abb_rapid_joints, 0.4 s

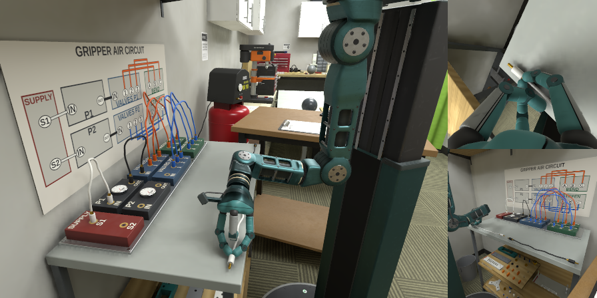R joints 17 -9 109 73 -82 103, 406 97 880, 26 50 -82, -39 -73 -57, 15, tips 0 29 106, 8 5 149, -8 5 149. Torso joints 726. Base. Camera 588 579 1350, -29 -89 -36, -95 31 0
MoveAbsJ [16.5,-8.6,108.9,72.5,-82.0,103.4], vmax, fine, tool0;
g_MoveTo 15.2;
Set_thumb [0.0,29.5,105.6];
Set_index [7.9,4.5,149.1];
Set_middle [-7.9,4.6,149.3];
Set_torso [726.5];
Set_base [0.0,0.0,0.0];

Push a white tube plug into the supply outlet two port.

MoveAbsJ [15.5,-8.2,115.7,68.8,-83.6,109.2], vmax, fine, tool0;
g_MoveTo 17.3;
Set_thumb [0.0,29.4,105.6];
Set_index [-9.1,-5.4,136.2];
Set_middle [9.4,-5.1,136.7];
